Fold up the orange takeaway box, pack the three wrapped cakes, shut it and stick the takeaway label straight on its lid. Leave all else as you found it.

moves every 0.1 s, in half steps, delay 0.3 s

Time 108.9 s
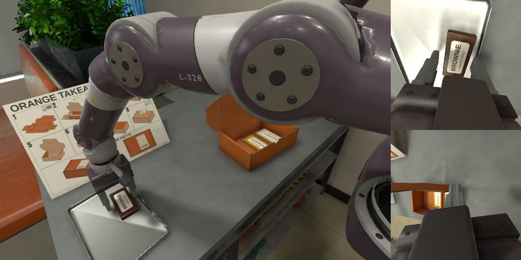C534 R578575443441580512565538565000e621477390 L440619343500600499581500559062e484515315

L503500500
L503500500
hold
L503500500500500500495
hold
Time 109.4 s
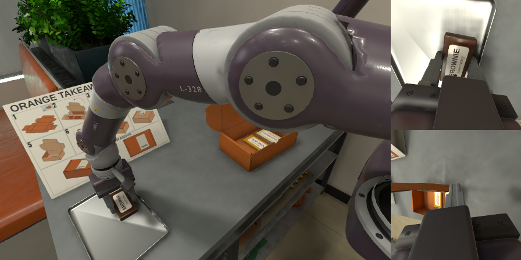C534 R578575443441580512565538565000e621477390 L440622343500600499581500559049e484518316

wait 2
L503480497
L504458499
L508426503
L524412507499502501500
L554426520
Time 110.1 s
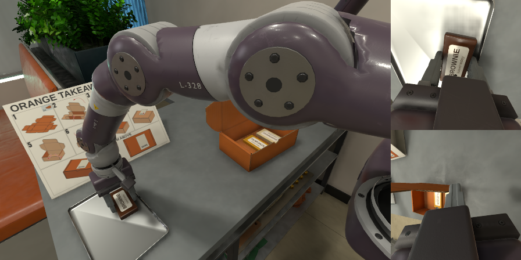C534 R578575443441580512565538565000e621477390 L440620343500600499581500559049e484516316

L580452533
L593470540499502499500
L596474543499502501500
L597476542499502501500
L600478542
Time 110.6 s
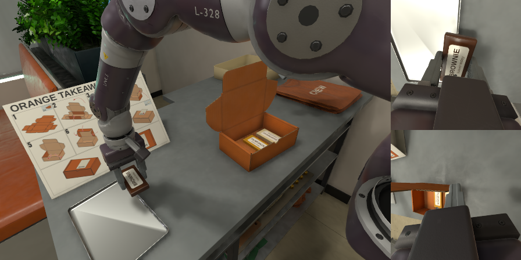C534 R578575443441580512565539565000e621477390 L453603348498600499581502558049e490497319

L599478540499502499500
L597478542
L600480536500502500500
L602484529500502500500
L605488518500502500500
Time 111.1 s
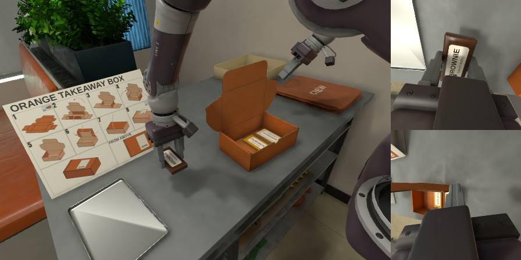C534 R579575443441580512565539565000e621477390 L478597360497600497582504557049e505485327

L606494511499502499500
L600498525499502499500
L593498543499502499500
L587498560500502500500
L583500570500502500500
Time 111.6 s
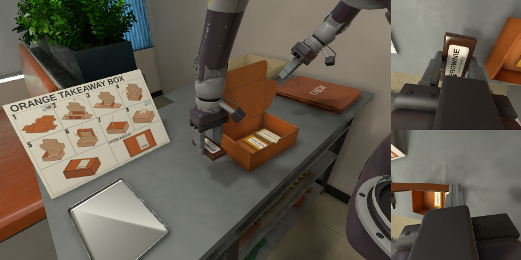C534 R579575443441580512565539565000e621477390 L505594366495600497583506555049e522478332

L580500573500502500500
L576504571
L563528558
L545554543
L521568521
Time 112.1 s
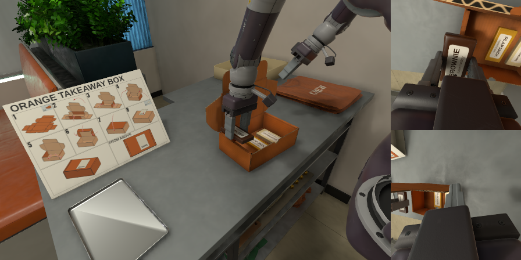C534 R579575443441580512565539565000e621477390 L527595383494600495584508554049e537482341

L504568504
L497566497
L494564494
L496554496
L499542496
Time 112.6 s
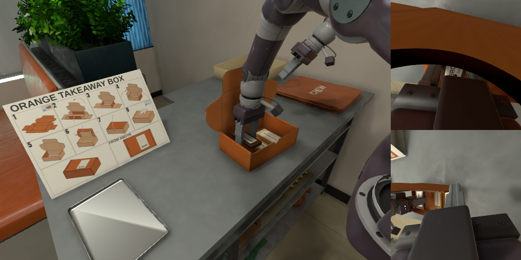C534 R579575443441580512565539565000e621477390 L535610390494600495584507554049e543497348

L500524497
L500512497500500500510
L500504497500500500506
L500502497
hold
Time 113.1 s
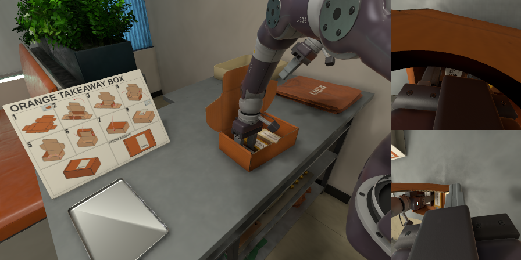C534 R579575443441580512565539565000e621477390 L535621390494600496584507554049e543508351

hold
hold
L500472497
L501446499
L503442500
L503454500500502500500
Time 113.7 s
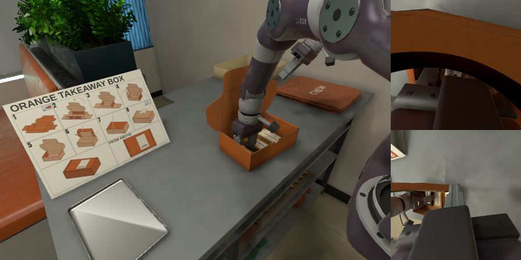C534 R579575443441580512565539565000e621477390 L535621390495600496584507554055e542508351

L503460500503510500500
L501464501506518497500
L501464501509526497500
L501464501510532496500
L503462500513536496500
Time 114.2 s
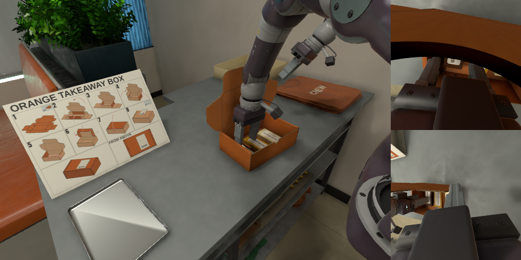C534 R579575443441580512565539565000e621477390 L536609390494600498586506550055e543498348

L503464497513536496500
L501466490513534496500
L500470486511534494500
L500476477511536494500
L497480472513536496500
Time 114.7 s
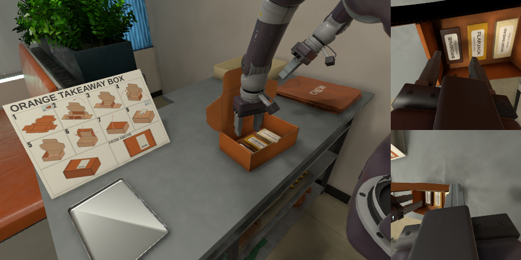C534 R579575443441580512565539565000e621477390 L536599391499600509598499521055e542487344

L492486469511536497500
L489490469511536497539
L485494470513536496500e476492479
L482496473513536496500
L480496474511536494500
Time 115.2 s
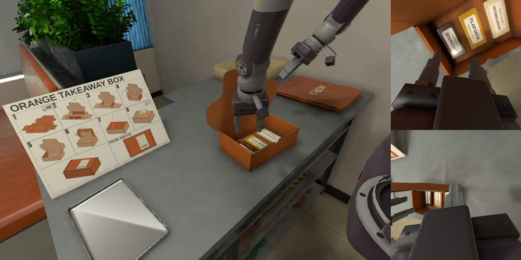C534 R579575443441580512565539565000e621477390 L535594385508598519599494488057e539479337

L478496474513538496500
L476498476513538496500
L476498476511536497500
L475500477511536497500
L475502480513536496500
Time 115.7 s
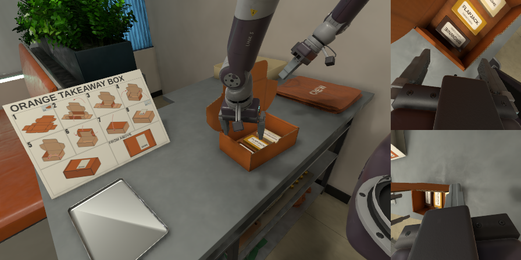C534 R579575443441580512565539565000e621477390 L530593378521594526589493455094e531479330

L477508489513536496500
L482512501511536497500
L490516513511536497500
L497516523510532496500
L501516527507520496500
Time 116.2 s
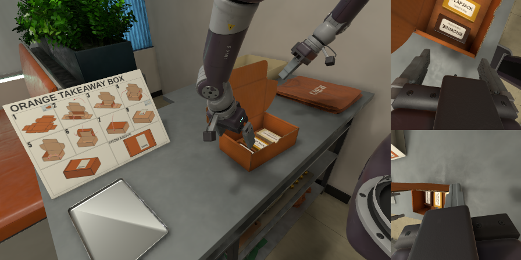C534 R579575443441580512565539565000e621477390 L524595375534590527569496428094e523483325

L503514525
L503510514
L500502503501498501500
hold
hold
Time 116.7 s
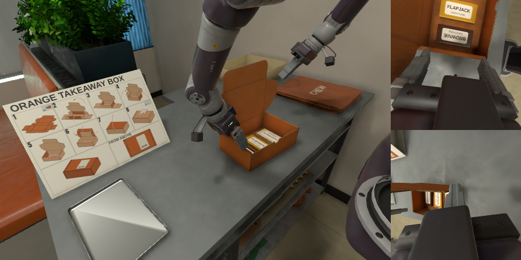C534 R579575443441580512565539565000e621477390 L524599381542587525554499416094e519492330

hold
hold
R500498497 L499508499
L499518499
L497522497
L497520497
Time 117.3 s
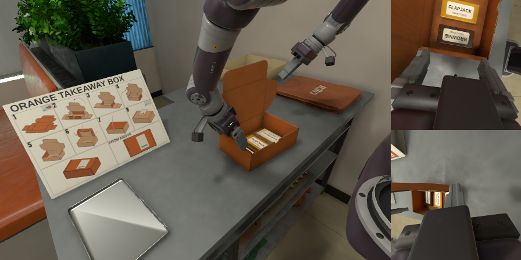C534 R579575443441580512565539565000e621477390 L523599381541588526554499416094e519493330

L499518499
R494502497 L500516497
R469520497499498499500 L500514497
R443536494 L500518497
R454530476 L500520497
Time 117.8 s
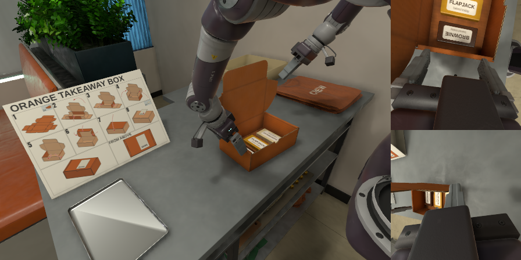C534 R579575443441580512565539565000e621477390 L523605382541588526554499416094e518497332

R483514452
R512504435
R527502428
R529506421
R522510417
